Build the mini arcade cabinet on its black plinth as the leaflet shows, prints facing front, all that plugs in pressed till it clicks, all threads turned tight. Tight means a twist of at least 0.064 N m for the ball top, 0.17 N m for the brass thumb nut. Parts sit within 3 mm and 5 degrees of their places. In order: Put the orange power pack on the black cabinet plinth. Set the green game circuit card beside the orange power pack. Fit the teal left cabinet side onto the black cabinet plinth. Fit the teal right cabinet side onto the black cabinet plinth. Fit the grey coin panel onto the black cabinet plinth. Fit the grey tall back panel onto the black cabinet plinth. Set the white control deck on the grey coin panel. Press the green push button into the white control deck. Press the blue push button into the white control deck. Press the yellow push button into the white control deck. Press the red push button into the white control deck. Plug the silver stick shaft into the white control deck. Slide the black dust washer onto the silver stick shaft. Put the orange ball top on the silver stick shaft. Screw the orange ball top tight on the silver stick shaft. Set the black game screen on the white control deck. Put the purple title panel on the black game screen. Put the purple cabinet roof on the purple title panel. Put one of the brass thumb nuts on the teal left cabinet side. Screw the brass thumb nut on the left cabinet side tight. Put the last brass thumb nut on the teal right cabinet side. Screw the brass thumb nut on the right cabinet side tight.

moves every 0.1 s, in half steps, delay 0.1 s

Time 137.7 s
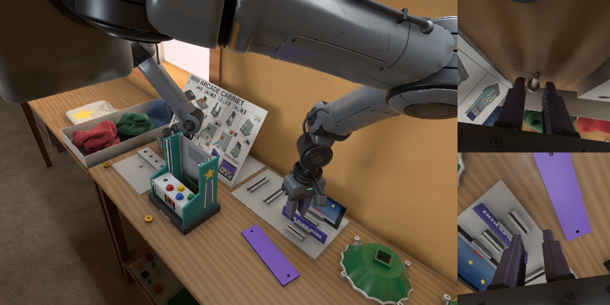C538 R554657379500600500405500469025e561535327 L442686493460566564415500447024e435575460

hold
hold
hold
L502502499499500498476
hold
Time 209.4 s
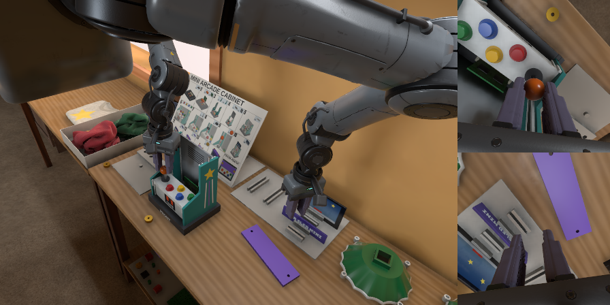C538 R554657380500600500405500469025e561535327 L458654417500600500405500530026e444544478

L500500500500500500500
hold
hold
L500500500500494500510
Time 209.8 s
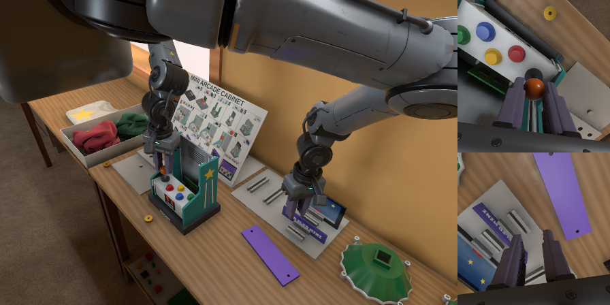C538 R554657380500600500405500469025e561535327 L458654417500600500406500533026e444544478

L500500500500480500507
L500500500499442498500
L500500500499404498500
L500500500500388500500
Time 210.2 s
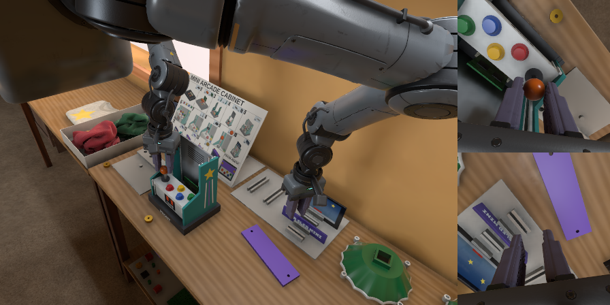C538 R554657380500600500405500469025e561535327 L459654417501600500401501511035e442546479

L502500499500386500500
L500500500500386500500
L498500501500386500500
L500500500500386500500
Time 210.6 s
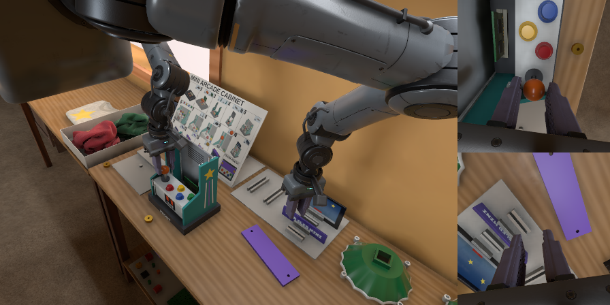C538 R554657380500600500405500469025e561535327 L459654417501600500420500440033e434553480

L502500499500386500500
L500500500500386500500
L501500502500386500500
L501500502500386500500e490508501
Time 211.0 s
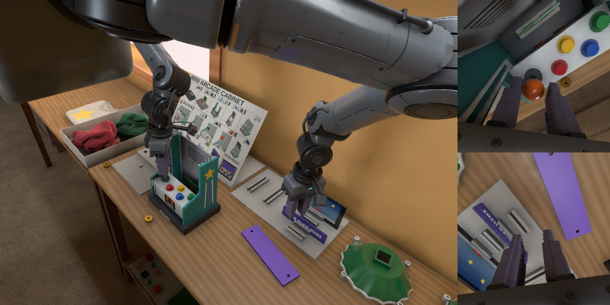C538 R554657380500600500405500469025e561535327 L459654417500600500507500400033e428560479

L500500500499386498500e496500501
L500498500499386498500e501496502
L497500499498384501500e499502498
L500500500498386501500e504498499
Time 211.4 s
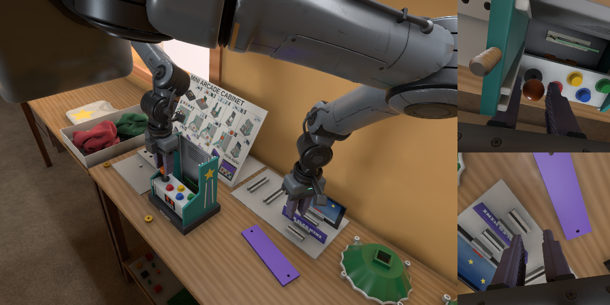C538 R554657380500600500405500469025e561535327 L459654417501600500582499442033e426562480

L500500500500394500500
L500498500500434500500e497506497
L497500499500478500500
L501500502
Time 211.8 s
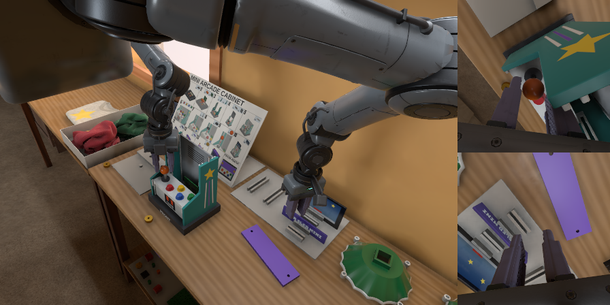C538 R554657380500600500405500469025e561535327 L458654417501600500599499511033e425563479

hold
L500500500500502500496
L500500500500506500500
L500500500500520500496
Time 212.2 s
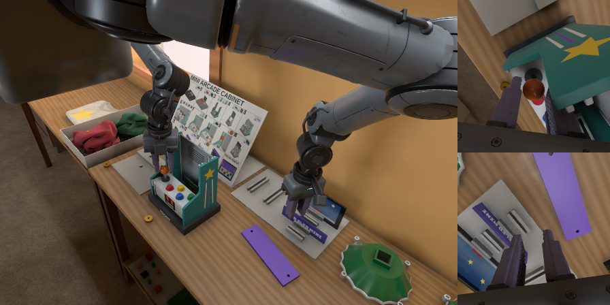C538 R554657380500600500405500469025e561535327 L458654417501600500599499512033e425562479

L502500499500558500500
L502500499500596500500
L500500500501612502496
L500500500501614502500e532468503
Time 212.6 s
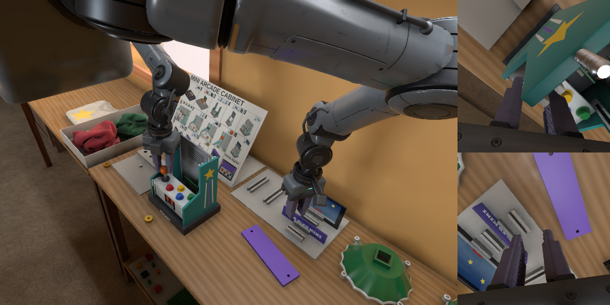C538 R554657380500600500405500469025e561535327 L459654417501600500595499469029e428560480

L500500500500614500496
L500500500500614500500
L500500500500614500500e531466499
L499500498500614500500
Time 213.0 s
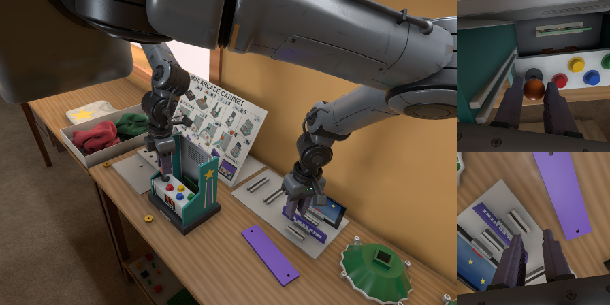C538 R554657380500600500405500469025e561535327 L459654417500600500537500407028e434553480

L500500500500614500496
L499500498500614500500e535464491
L500500500500616500496e521478493
L500500500500616500500e506494498
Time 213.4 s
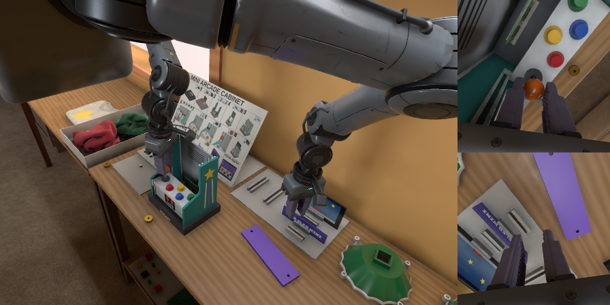C538 R554657380500600500405500469025e561535327 L459654417500600500462500408026e442545478

L498500501500614500505e500500500
L498500501500614500500e500500500
R500500500 L500500500500496500505e500500500
hold
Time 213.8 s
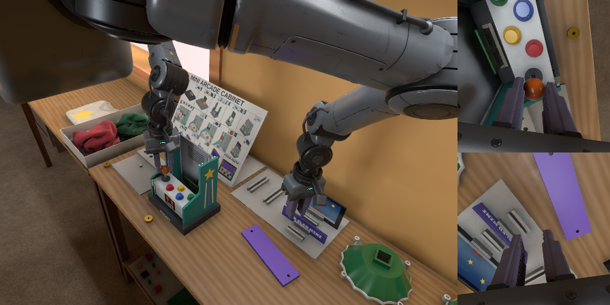C538 R554657380500600500405500469025e561535327 L459654417500600500402500481026e443545478

hold
hold
hold
L502500499500548500500
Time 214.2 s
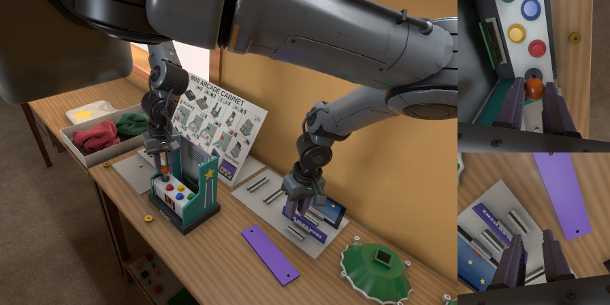C538 R554657380500600500405500469025e561535327 L458654417500600500409500459026e443544478

L502500499500598500500e518482492
L500500500500614500500e513486494
L498500501500608500500
L500500500500568500500
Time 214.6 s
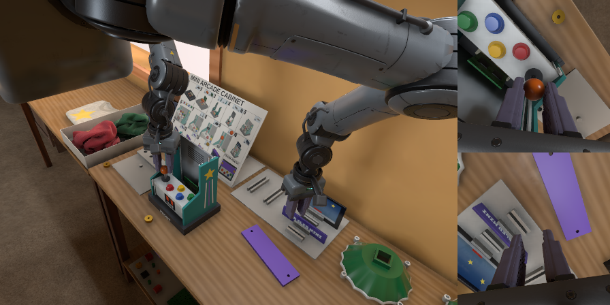C538 R554657380500600500405500469025e561535327 L459654417500600500403500526027e446542477

hold
L500500500
hold
L500500500500502500510
L500500500500502500508
hold
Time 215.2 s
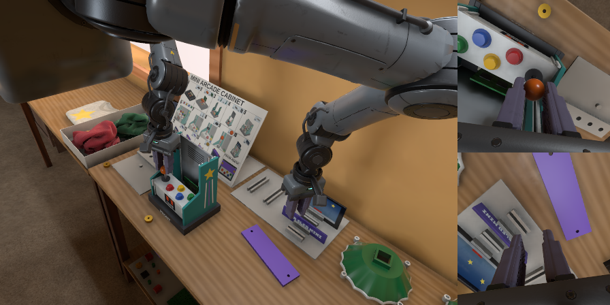C538 R554657380500600500405500469025e561535327 L459654417500600500410500544026e448539476

hold
hold
hold
hold
hold
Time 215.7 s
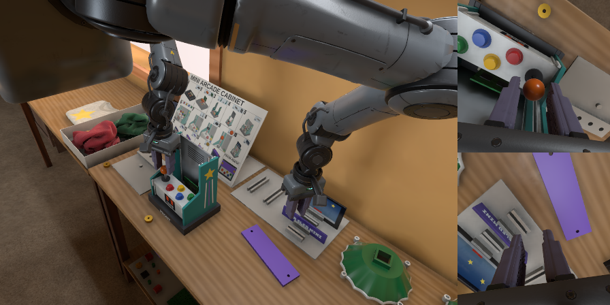C538 R554657380500600500405500469025e561535327 L459654417500600500411500545036e448539476

hold
hold
hold
R520490511500494500497 L500472500500498500500
R545482524500486500500 L500440500500496500500
